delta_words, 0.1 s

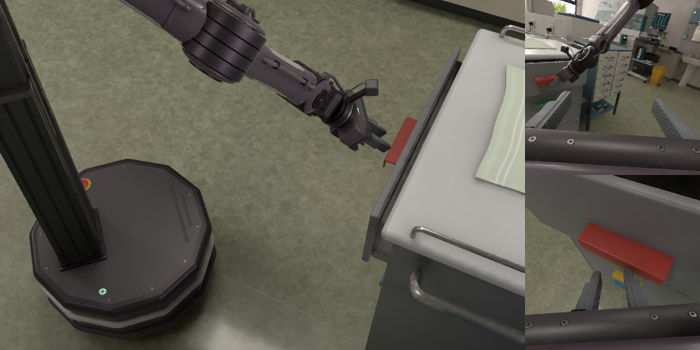R 218 1026 854, 69 72 6, 9 0 -100, 29. L -107 842 1175, 23 7 -97, -97 -10 -23, 110. Camera 1834, -2 80 60, 100 3 0

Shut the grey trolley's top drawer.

R right 30 near 17 cw 2 tipright 1 open 1 L right 0
